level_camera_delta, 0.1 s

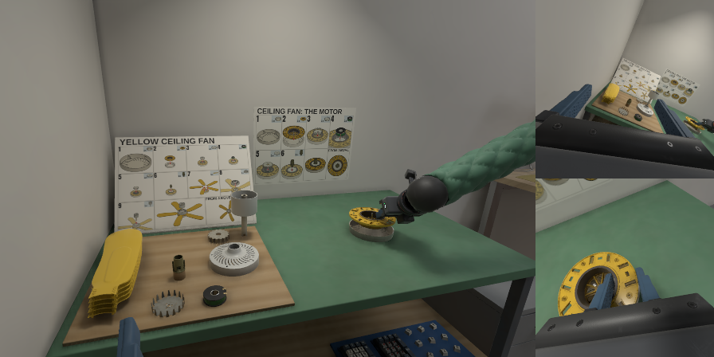R 377 357 830, -7 61 79, 100 1 8, 39. L -161 203 165, -37 -8 93, 92 -20 35, 110. Base. Camera 416, 1 29 96, 100 -3 0

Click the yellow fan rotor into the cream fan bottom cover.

R501507501500500500485 L500500500500500500500 B500500500
